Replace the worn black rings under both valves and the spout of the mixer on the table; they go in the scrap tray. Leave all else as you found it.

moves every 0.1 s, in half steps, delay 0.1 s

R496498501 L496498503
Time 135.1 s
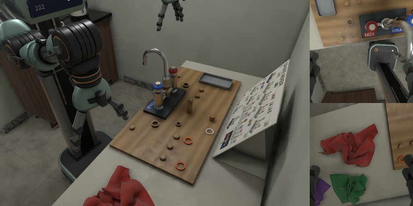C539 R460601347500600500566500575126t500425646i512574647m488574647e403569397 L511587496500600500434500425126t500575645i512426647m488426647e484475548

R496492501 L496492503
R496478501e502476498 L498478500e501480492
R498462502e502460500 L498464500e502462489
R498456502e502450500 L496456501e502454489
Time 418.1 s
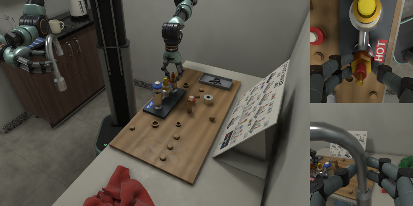C539 R409587409597517482481500402012t500485644i512515645m488514645e357588499 L515650480505600499414505550025t500522646i512480647m488480647e535580557

L500498502500510500500t500464478i500527487m500529486
L501498504500532500500t500465479
L503496504500560500500t500464479i500526488m500530486
L503496504500588500500
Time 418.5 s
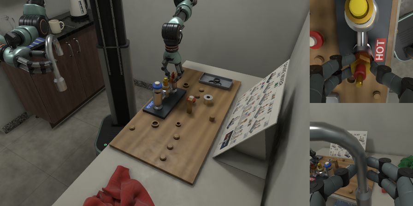C539 R409588409597517482481500402012t500485644i512515645m488514645e357588499 L515650480504600498420505559020t500519644i512483645m488481646e535580557

L503496504500610500500
L502496502500620500500
L504496501500618500500
L504496499500620498500
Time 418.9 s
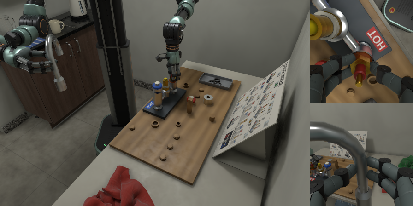C539 R409587409597517482481500402012t500485644i512515645m488514645e357588499 L515650481501600496490505599020t500519644i512483645m488481646e539576558

L502496500500616498500
L502496500500620500500
L502496498500620500500
L502496498500610500500
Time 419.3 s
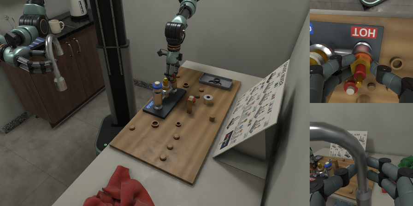C539 R409587409597517482481500402012t500485644i512515645m488514645e357588499 L515650481498600496559505580020t500519644i512483645m488481646e540575557

L500496498500600498500
L500496498500568498500
L500496498500532500500
hold
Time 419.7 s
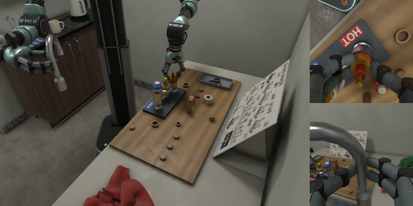C539 R409587409597517482481500402012t500485644i512515645m488514645e357588499 L516650481496600498596505526020t500519644i512483645m488481646e541574556

hold
L498498498498530498500
L498498498498562498500
L498498498500578498500
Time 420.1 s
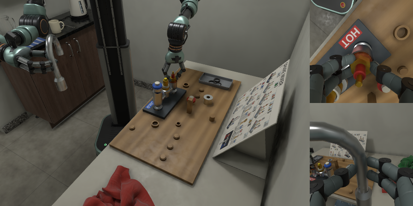C539 R409587409597517482481500402012t500485644i512515645m488514645e357588499 L516650481495600498600505508020t500519644i512483645m488481646e541575556

L498500500500578500500
L498500502500568500500
L501500504500558498500
L501500506500550498500i500525489m500530485
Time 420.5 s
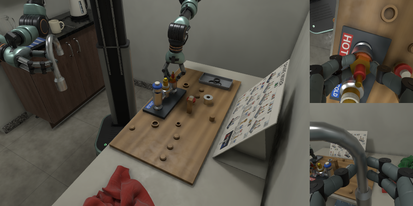C539 R409587409597517482481500402012t500485644i512515645m488514645e357588499 L516650480495600501591505459020t500519644i512483645m488482646e540576555

L501502506498546500500
L501500504498530500500i500522490m500531484
L501500504500514498500
hold
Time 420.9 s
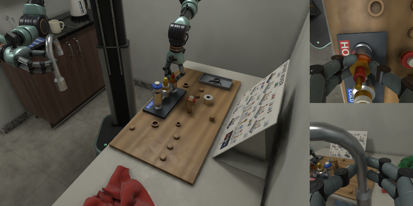C539 R409587409597517482481500402012t500485644i512515645m488514645e357588499 L516651481495600502579505439018t500519644i512486644m488481646e541575555

Li500521491m500532484
Lt500473486i500516494m500525489
Lt500490496i500506498m500509497
L498498502t500501500i500499500m500499500
Lt500502500i500498500m500498500
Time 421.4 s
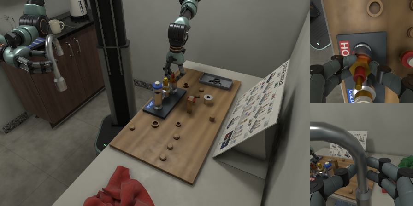C539 R409587409597517482481500402012t500485644i512515645m488514645e357588499 L516650481496600502578504438020t500520644i512485644m488480646e540576555

L498494502498504498500t500503500i500497500m500497500
L498478502497502494500t500503500i500496500m500496500
L498458502497498492500t500513501i500484502m500487500
L504438499497486494500t500513501
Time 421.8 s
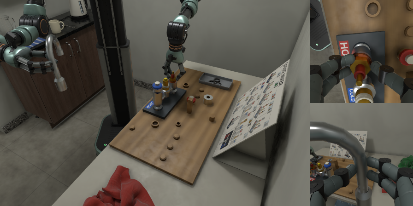C539 R409588409597517482481500402012t500485644i512515645m488514645e357588499 L516648481498600501578502437027t500523644i512481644m488476646e541575555

L512428498498472498500t500510501m500491500
L519432493500456500500i500494500m500497500
L527454489502438500500i500497500
L532474486500422500500
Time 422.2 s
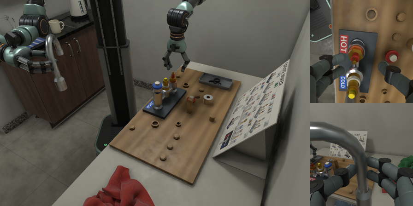C539 R409587409597517482481500402012t500485644i512515645m488514645e357588499 L519635479500600500591500458051t500535645i512467646m488466647e555556548

L534488486500414500500
L538500483500408500500
L540514483498406500500
L538524485498408500500
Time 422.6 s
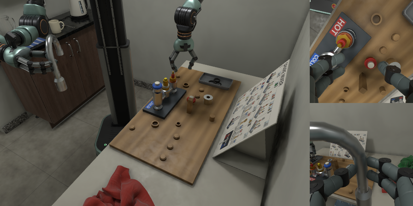C539 R409588409597517482481500402012t500485644i512515645m488514645e357588499 L527634475500600500598500520051t500535645i512467646m488466647e560543541

L538526485500410500500
L538530483500410500500
L538530483500410498500
L536530484498410498500
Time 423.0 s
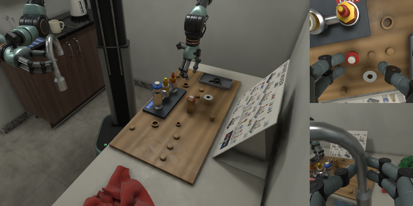C539 R409587409597517482481500402012t500485644i512515645m488514645e357588499 L536640471500600500565500576051t500535645i512467646m488466647e556554544

L536528484498410498500
L538528483500410500500
L538530483500412500500
L538532483498410500500
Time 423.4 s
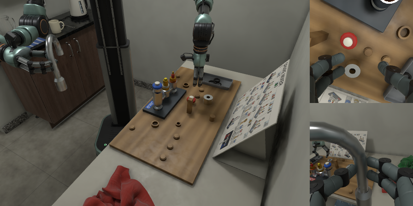C539 R409587409597517482481500402012t500485644i512515645m488514645e357588499 L544647467500600500504500600051t500535645i512467646m488466647e550564544

L538534483500410498500
L538536483500410498500
L536538484500410498500
L532534486498420498500
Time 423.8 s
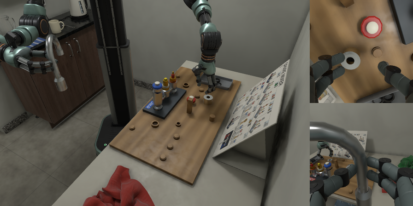C539 R409587409597517482481500402012t500485644i512515645m488514645e357588499 L552655463500600500442500581051t500535645i512467646m488466647e545572540

L525526490498438498500
L515516493500460500500
L506506499500482500500
hold
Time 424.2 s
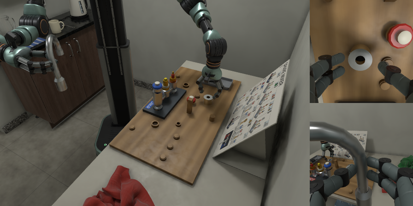C539 R409587409597517482481500402012t500485644i512515645m488514645e357588499 L557661460500600500415499552051t500535645i512467646m488466647e541577535

hold
hold
L498514502
L498530502
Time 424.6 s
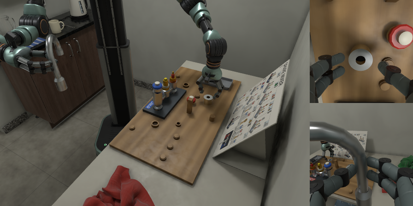C539 R409587409597517482481500402012t500485644i512515645m488514645e357588499 L557662461500600500415500552051t500535645i512467646m488466647e540578535

L496536503
L498530500
L498518502
hold
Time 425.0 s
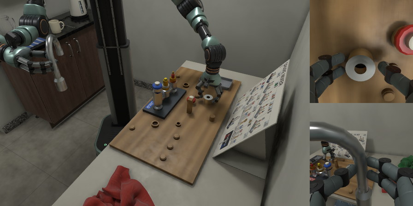C539 R409588409597517482481500402012t500485644i512515645m488514645e357588499 L557668461500600500415500552051t500535645i512467646m488466647e536581533

hold
hold
hold
hold
L498496500
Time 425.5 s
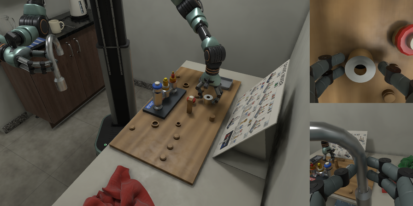C539 R409587409597517482481500402012t500485644i512515645m488514645e357588499 L557669461500600500415500552051t500535645i512467646m488466647e536581532

hold
L498496502
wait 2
Lt500492500i500508500m500508500
Lt500496500i500502500m500503500
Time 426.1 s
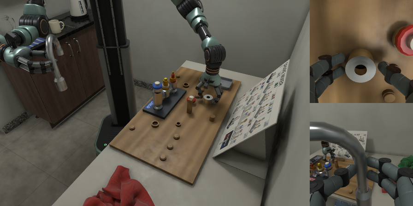C539 R409587409597517482481500402012t500485644i512515645m488514645e357588499 L557668461500600500415500552051t500535645i512467646m488466647e536581532

Lt500483496i500512498m500513498
Lt500495500i500504500m500505500
Lt500501500m500501500
Lt500488497i500509499m500510498
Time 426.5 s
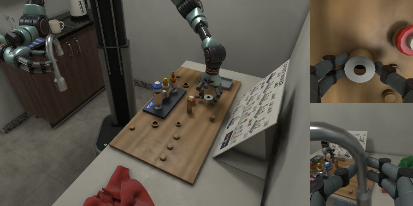C539 R409587409597517482481500402012t500485644i512515645m488514645e357588499 L557668461500600500415500552038t500527645i512472646m488472647e536581532

Lt500471488i500520494m500522493
Lt500460479i500529489m500530488
L496486501t500463480i500529488m500530488
L492466499t500463480i500531487m500532487
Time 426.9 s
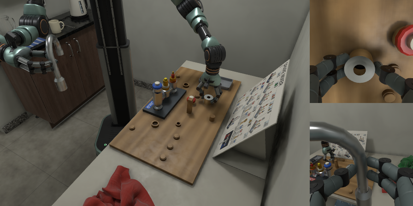C539 R409587409597517482481500402012t500485644i512515645m488514645e357588499 L557668460500600500415500552034t500524644i512474646m488473646e536581533

L475444498
L451428496
L430424496500498500500
L417426500
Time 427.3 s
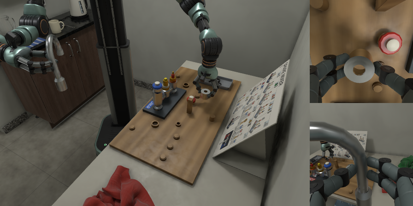C539 R409587409597517482481500402012t500485644i512515645m488514645e357588499 L550656459500600500415500552034t500524644i512474646m488473646e540578536

L412432509
L412430519
L419432534
L423430548
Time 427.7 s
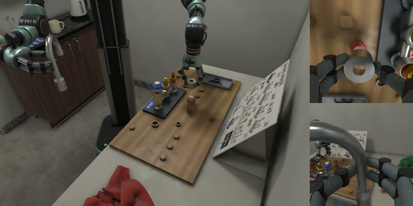C539 R409588409597517482481500402012t500485644i512515645m488514645e357588499 L532642461501600500414501551034t500524644i512474646m488473646e543575540

L431438560
L442454567
L453474567
L463494559
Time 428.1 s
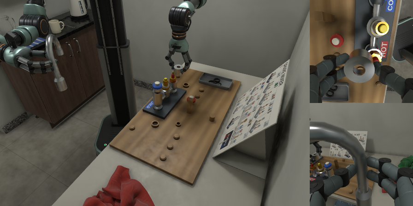C539 R409587409597517482481500402012t500485644i512515645m488514645e357588499 L518631475501600499414501551034t500524644i512474646m488473646e553558546

L475502543
L488502524
hold
hold
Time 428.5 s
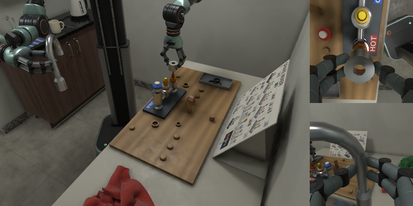C539 R409587409597517482481500402012t500485644i512515645m488514645e357588499 L515632481500600500414500551034t500524644i512474646m488473646e555554547

hold
hold
L500522500
L500546500
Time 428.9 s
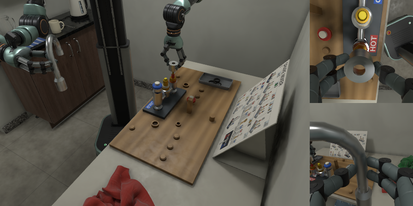C539 R409587409597517482481500402012t500485644i512515645m488514645e357588499 L515632481500600500414500551034t500524644i512474646m488473646e556554547

L496560503
L497562505t500464482i500532487m500533487
L498548502
L498532502
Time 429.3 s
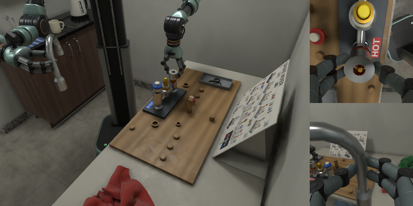C539 R409587409597517482481500402012t500485644i512515645m488514645e357588499 L515645481500600500414500551034t500524644i512474646m488473646e543572554

L498514502
hold
hold
Lt500472488i500525491m500525491
Lt500490497i500509498m500509498
